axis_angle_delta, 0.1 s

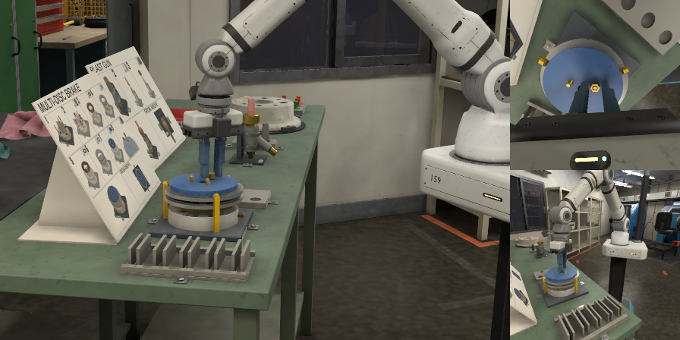R 625 -216 109, 3 -1 -100, -100 1 -3, 20. Base. Camera 1468 1197 545, -54 -80 -25, -83 55 2

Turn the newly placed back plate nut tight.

position: 0.0 0.0 0.0; rotation: -0.04 0.00 1.00 21.5; gripper: 0.0
base: 0.0 0.0 0.0
